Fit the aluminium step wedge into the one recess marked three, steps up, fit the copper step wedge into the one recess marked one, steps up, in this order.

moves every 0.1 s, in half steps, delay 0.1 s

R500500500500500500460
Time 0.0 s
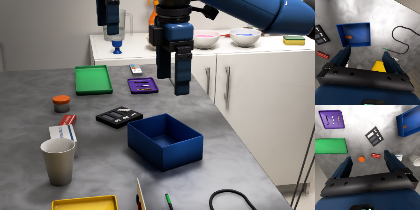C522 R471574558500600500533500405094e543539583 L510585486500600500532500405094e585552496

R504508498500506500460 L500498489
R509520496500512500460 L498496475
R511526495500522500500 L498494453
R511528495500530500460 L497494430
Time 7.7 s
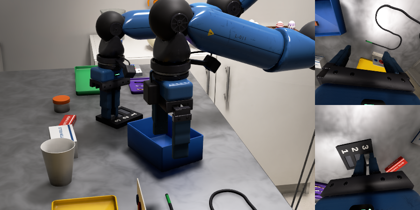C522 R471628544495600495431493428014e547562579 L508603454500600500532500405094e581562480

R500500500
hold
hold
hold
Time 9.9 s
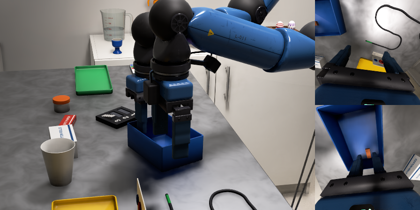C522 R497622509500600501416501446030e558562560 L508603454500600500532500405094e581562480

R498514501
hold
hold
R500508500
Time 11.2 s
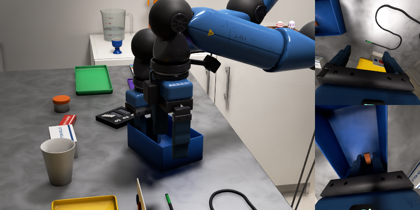C522 R497629509500600500415500447030e558562560 L508603454500600500532500405094e581562480

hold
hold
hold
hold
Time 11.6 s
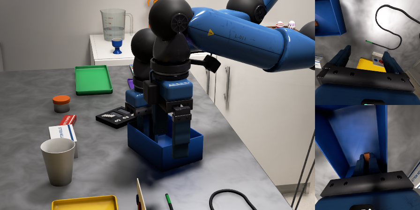C522 R497629509500600500415500447014e558562560 L508603454500600500532500405094e581562480

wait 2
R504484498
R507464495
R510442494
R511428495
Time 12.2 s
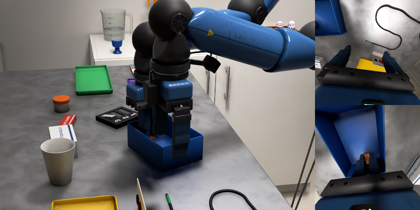C522 R498624508500600500415500447015e559562560 L508603454500600500532500405094e581562480

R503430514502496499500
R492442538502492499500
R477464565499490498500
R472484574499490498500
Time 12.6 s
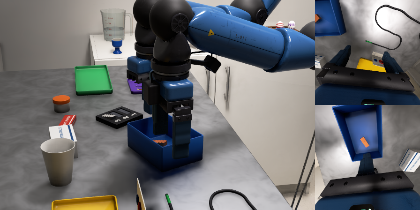C522 R497609515500600500418499442000e559565564 L508603453500600500532500405094e581562480

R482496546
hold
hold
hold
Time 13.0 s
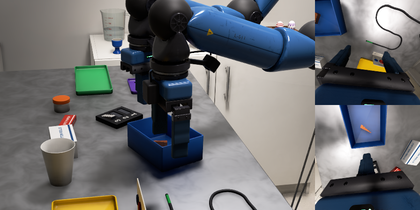C522 R494609522500600499420500440000e558567567 L507603454500600500532500405094e581562480

R507502491500492500530
R513506484500482500500
R514508481500472500500
R513506479500468500500
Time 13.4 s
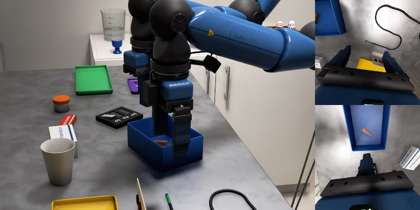C522 R496610518500600500428500431000e559567566 L508603454500600500532500405094e581562480

R513504479500466500500
R514506481500466500500
R516506481500466500500
R514506481500466500500
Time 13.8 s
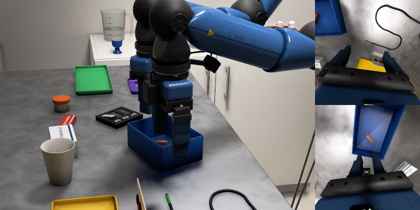C522 R499611514500600500449500414030e560567564 L508603454500600500532500405094e581562480

R512508482500466500500
R512508482500466500500
R514510481500466500500
R512512482500466500500
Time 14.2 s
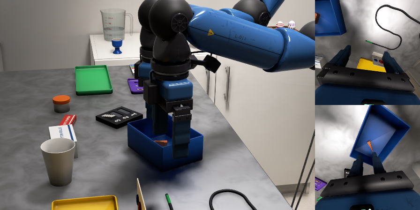C522 R502614510500600500473500404030e561566562 L508603454500600500532500405094e581562480

R510512483500466500500
R509514485500468500500
R509522490500470500500
R507528491498474501500
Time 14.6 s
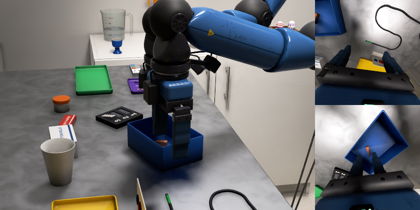C522 R504617507500600500495500400030e562566561 L508603454500600500532500405094e581562480

R505526496500484500500
R502522499
R500512500
hold
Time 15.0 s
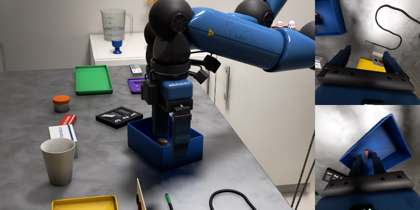C522 R505622506500600501505500400030e563566560 L508603454500600500532500405094e581562480

hold
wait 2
R499510503
R499518503498500501500
R501520502
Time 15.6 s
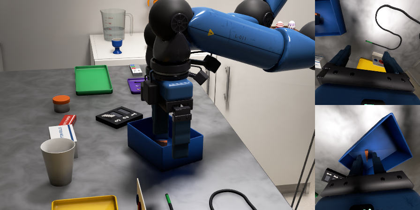C522 R504624506500600500505500400030e563566561 L508603454500600500532500405094e581562480

R500518500
R500514500
R500508500
hold
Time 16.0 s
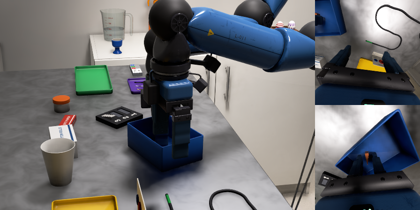C522 R504628506500600500505500400030e563567561 L508603454500600500532500405094e581562480

hold
R500500500500500500470
hold
hold
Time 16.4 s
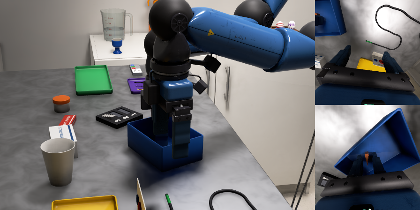C522 R504628506500600500505500400022e563566561 L508603454500600500532500405094e581562480

hold
hold
hold
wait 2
R503490497498498501500
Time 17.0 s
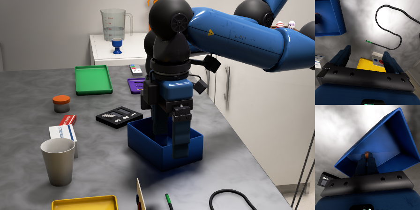C522 R504628506500600500505500400009e563566561 L508603454500600500532500405094e581562480

R506484493492494501500
R510490487482490499500
R510496483475484497500
R510500481472480496500
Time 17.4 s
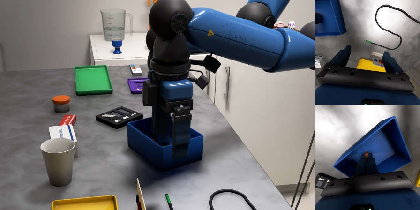C522 R506626503501599488513488402009e565570564 L508603454500600500532500405094e581562480

R510500483472480494500
R512500482472482494500
R514500481473482492500
R512500482473480492500
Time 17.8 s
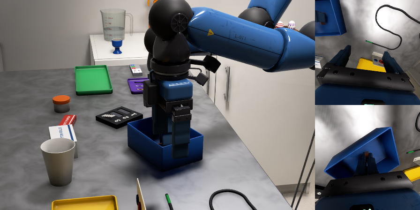C522 R509626499509594468526466410009e565574568 L508603454500600500532500405094e581562480

R512500482472482490500
R515500483474482489500
R512500487475482491500
R510504487479486491500
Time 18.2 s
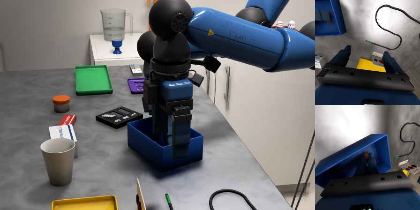C522 R511626495522585451535447423009e563573571 L508603454500600500532500405094e581562480

R508508493487490495510
R503506497495496498506
R502502499
hold
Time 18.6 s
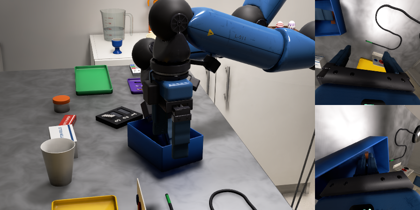C522 R512628494526581448537441428009e562572571 L508603454500600500532500405094e581562480

hold
hold
hold
R500496504
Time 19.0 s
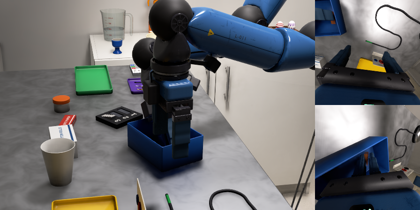C522 R512628494526581448537441428015e562572571 L508603454500600500532500405094e581562480

R497492508
R496490510
R496490510
R498494505
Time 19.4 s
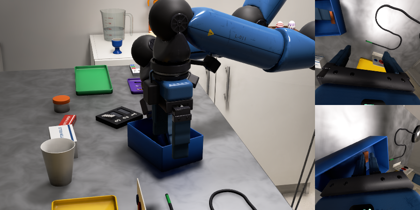C522 R511626496526581448537441428015e562573572 L508603454500600500532500405094e581562480

hold
hold
hold
R500490500503500501500
R500482500509500505500
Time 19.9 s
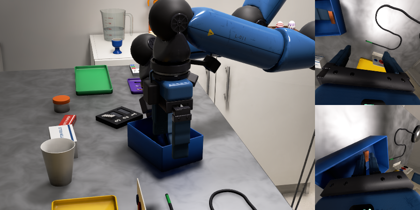C522 R511626496526581448537441428015e562573572 L508603454500600500532500405094e581562480

R502486499519500510500
R504496498527498513515
R501500497530500516500
R501502497530500516500
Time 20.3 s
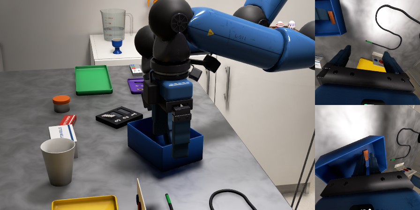C522 R512623496520590462541457420015e563571567 L508603454500600500532500405094e581562480

R501500497530500516500
R502500499532500515500
R500498500530500516500
R502498499528500515500
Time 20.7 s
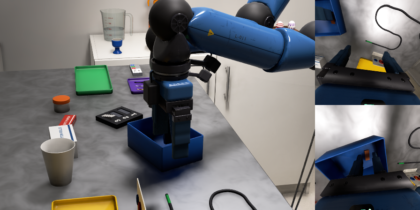C522 R512623495508598484545482412030e565567559 L508603454500600500532500405094e581562480

R501500497524500512500
R501502497516500508500
R502502499509500505500
hold
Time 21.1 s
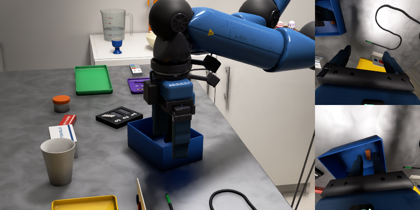C522 R512624495500600500546500411030e566563554 L508603454500600500532500405094e581562480

hold
hold
R501508497498508501500
R501518497498512501500
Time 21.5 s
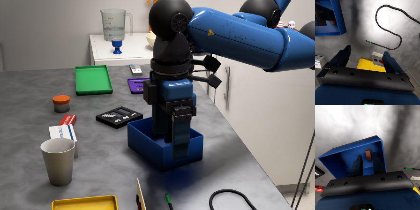C522 R512624495500600500545500411030e566563554 L508603454500600500532500405094e581562480

R502522499500508500500
R500518500
R500512500
R500508500
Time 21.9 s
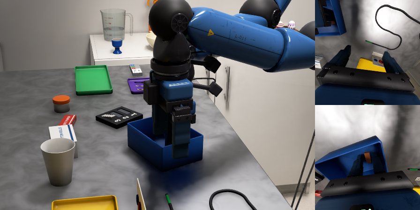C522 R512629495500600500540500408030e566563554 L508603454500600500532500405094e581562480

hold
hold
R500498500500500500470
hold
hold
